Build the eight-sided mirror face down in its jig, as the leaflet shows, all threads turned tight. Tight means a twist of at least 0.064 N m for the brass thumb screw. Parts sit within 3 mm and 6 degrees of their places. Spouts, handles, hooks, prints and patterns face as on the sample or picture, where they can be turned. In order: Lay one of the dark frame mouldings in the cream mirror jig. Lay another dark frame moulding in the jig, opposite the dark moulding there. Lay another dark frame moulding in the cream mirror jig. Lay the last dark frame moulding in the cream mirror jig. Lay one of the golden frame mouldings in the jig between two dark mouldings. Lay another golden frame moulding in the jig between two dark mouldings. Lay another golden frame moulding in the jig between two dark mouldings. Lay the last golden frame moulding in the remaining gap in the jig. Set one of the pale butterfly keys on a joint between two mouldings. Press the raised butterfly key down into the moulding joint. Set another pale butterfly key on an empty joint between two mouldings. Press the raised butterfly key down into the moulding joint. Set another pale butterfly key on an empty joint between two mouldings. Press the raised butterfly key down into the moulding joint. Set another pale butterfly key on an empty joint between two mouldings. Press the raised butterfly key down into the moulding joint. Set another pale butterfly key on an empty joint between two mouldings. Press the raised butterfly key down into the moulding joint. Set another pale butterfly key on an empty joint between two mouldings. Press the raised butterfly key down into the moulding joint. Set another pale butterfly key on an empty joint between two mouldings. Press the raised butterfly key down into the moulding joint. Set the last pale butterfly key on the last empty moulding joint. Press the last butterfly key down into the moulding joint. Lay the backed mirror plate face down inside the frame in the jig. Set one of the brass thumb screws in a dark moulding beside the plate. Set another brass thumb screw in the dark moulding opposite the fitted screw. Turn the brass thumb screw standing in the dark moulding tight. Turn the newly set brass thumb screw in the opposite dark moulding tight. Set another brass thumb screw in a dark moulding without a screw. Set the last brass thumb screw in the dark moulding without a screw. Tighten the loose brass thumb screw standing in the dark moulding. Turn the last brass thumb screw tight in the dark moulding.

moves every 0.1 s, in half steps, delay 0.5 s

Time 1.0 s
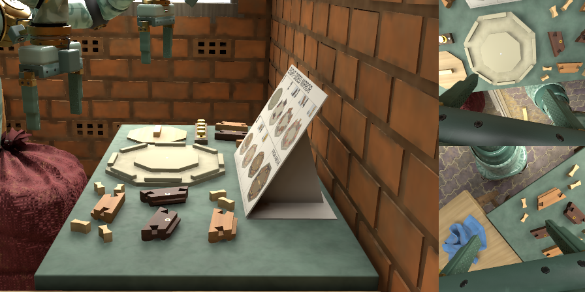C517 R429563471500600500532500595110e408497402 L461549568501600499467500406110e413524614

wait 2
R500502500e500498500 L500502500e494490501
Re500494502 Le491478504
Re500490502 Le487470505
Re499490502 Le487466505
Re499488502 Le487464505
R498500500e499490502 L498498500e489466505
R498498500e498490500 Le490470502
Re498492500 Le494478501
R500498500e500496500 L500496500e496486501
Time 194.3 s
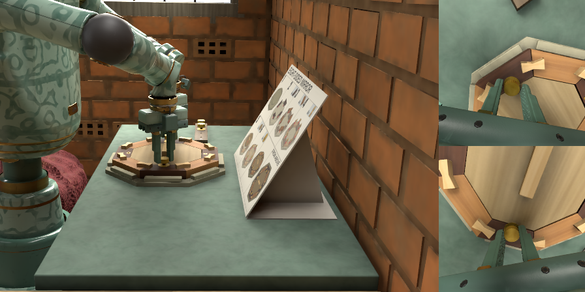C517 R466610554500600499582500558026e448530489 L464608604501600499570499429031e441557674

R500500500500386498500 L498500500502614500500
R500500500500386500500 L498500500500614502500
R500498500500386500500 L498500500500614502500e497506497
R500500500500386500500 L500500500500614500500
R500500500500386500500 L500500500500616500500
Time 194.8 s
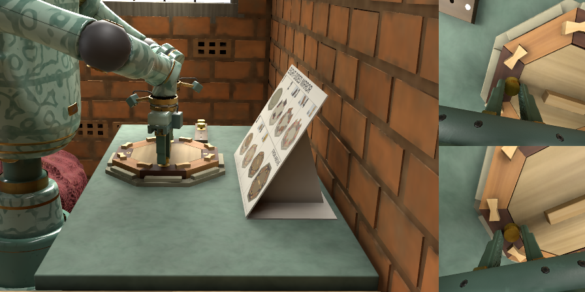C517 R466610554500600500495500600031e447533488 L464608604501600499492499400024e440558673

R500498500500386498500 L500500500502614500500
R500498500500386498500 L500500500501614498500e495508497
R500500500500386500500 L498500500500614500500
R500500500500386500500 L498500500500614500500
R498498499500386500500 L500500498500614500500e495506497
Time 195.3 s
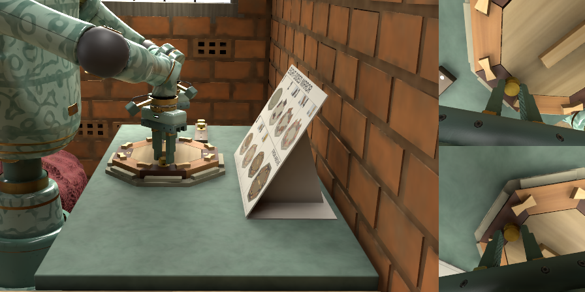C517 R466610555500600500411500546031e446536487 L464608604500600499410500457024e439559673

R498498499500386500500 L500500498500614500500
R500500500500386500500 L498500500500614500500
R500500500500386498500 L498500500500614500500e494508500
R500500500500386498500 L498500500500614500500
R498498500500386500500 L498500500500614500500
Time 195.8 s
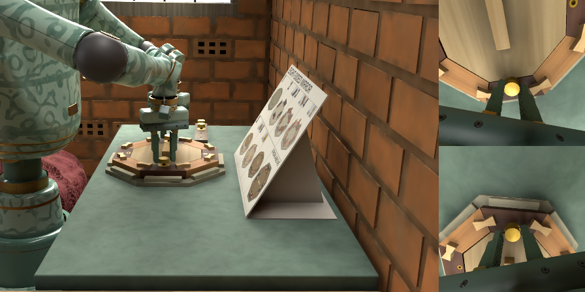C517 R466610555500600500416500446031e445538487 L464608604501600499417501556024e439560672

R500498500500386500500 L498500500500614500500e495506497
R498498500500386500500 L498500500500616500500
R498500500500386500500 L498500500500616500500
R500500500500386500500 L498500500500614500500e495506497
R500498500500392500500 L498500500500614500500
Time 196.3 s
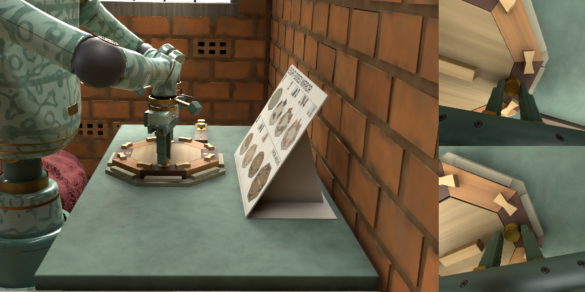C517 R466610554500600499504499400031e444540487 L464609604501600499506501600024e438562672

R498498500500432500500 L498500500500614500500
R498500500500474500500 L500500500500606500500e495508497
L500500500500568500500
hold
L500500502500504500500
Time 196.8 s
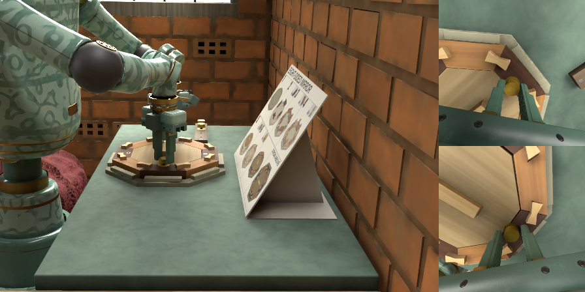C517 R466610555500600499588500452031e443542487 L464609604501600499589500545024e436563671

hold
hold
R500500500500546500488 L500498500500454500510
R500500500500590500500 L500498500500408500507
R500498500500610500500 L498500500500388500500e502496501
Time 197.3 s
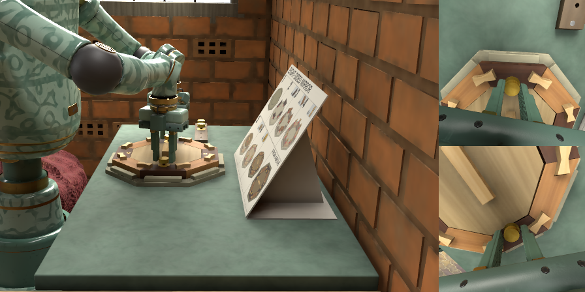C517 R466610555500600499596500471031e443543487 L464609604501600499599499485024e436564671

R500498500500614500500 L500500500500386500500
R498498500500614500492 L500498500500386500500
R498498500500614500500 L500498500500388500500e502496501
R498498500500614500500 L498498500500386500500
R498498500500614500504e500498500 L498500500500386500500
R500498500500614500500 L500500500500386500500
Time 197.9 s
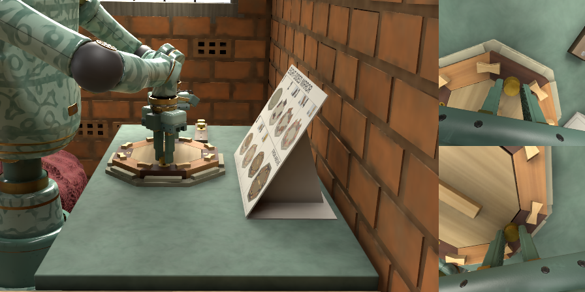C517 R466610554500600499561500421024e443541487 L464609604501600499589500546031e437563672

R500498500500614500500 L500500500500386500500e502498501
R500498500500614500500 L498498500500386500500
R498498500500614500500 L498498500500386500500
R498498500500614500500 L500498500500386500500e504496499
R498500500500614500500 L500500500500386500500
